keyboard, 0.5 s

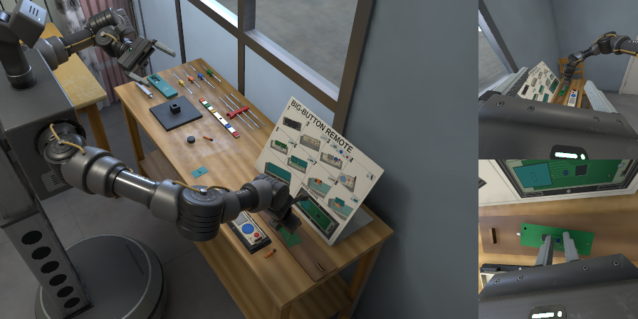R 150 1103 797, 23 92 31, 70 7 -72, 21. L -237 689 1063, 80 7 -60, -57 40 -72, 110. Base. Camera 1133, 0 71 70, 100 0 0

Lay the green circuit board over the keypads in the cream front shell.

R> a1 r5 x21
